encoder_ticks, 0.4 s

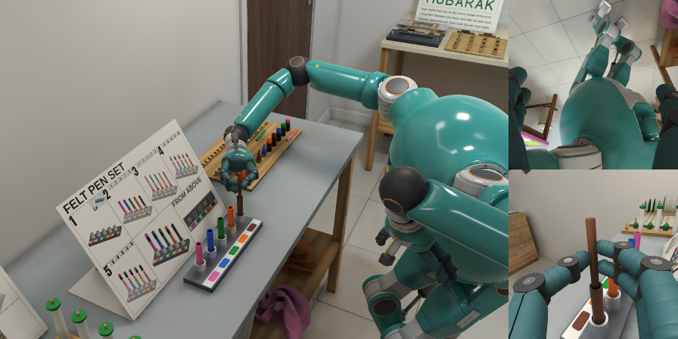R joints 101 71 -92 93 25 49 148, 550 -57 141, 4 100 -1, 100 -4 -3, 4, tips 0 -11 145, 12 10 147, -12 10 147. L joints 124 120 -74 131 -39 104 -8, 248 320 210, -34 -24 -91, 60 -80 -1, 126, tips 0 75 145, 12 -74 147, -12 -74 147. Torso joints 372. Base. Camera 628 976 888, -9 -82 -56, -99 11 0
3198,2858,1001,3101,2330,2603,3731,4,0,-11,145,12,10,147,-12,10,147,3463,3417,1202,3534,1605,3233,1960,126,0,75,145,12,-74,147,-12,-74,147,372,0,0,2048

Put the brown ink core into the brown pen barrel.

3182,2849,1002,3091,2329,2607,3718,0,0,2,140,12,0,143,-12,0,143,3463,3417,1202,3534,1605,3233,1960,126,0,75,145,12,-74,147,-12,-74,147,372,0,0,2048
